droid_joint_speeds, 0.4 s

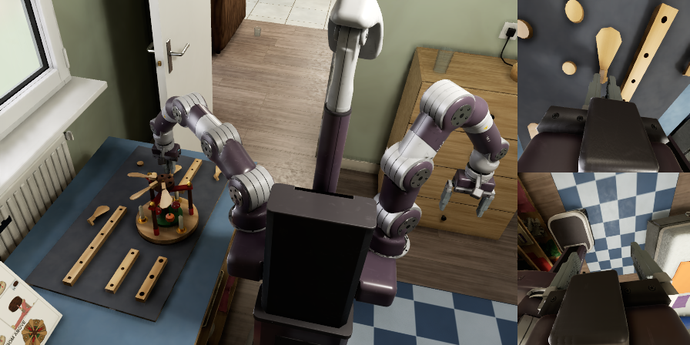R joints 54 -4 14 126 1 45 -55, 216 -380 298, 0 0 -100, 0 -100 0, 94. L joints 51 65 4 68 8 39 -55, 416 606 63, 12 -1 -99, 3 -100 1, 15. Torso joints 668. Base. Camera -796 49 1166, 75 13 -65, 21 -98 5

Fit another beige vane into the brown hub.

[0.00, 0.00, 0.00, 0.00, 0.00, 0.00, 0.00, 0.00, 0.00, 0.00, 0.00, 0.00, 0.00, 0.00, 0.00, 0.72, 0.000, 0.000, 0.000, 0.000]
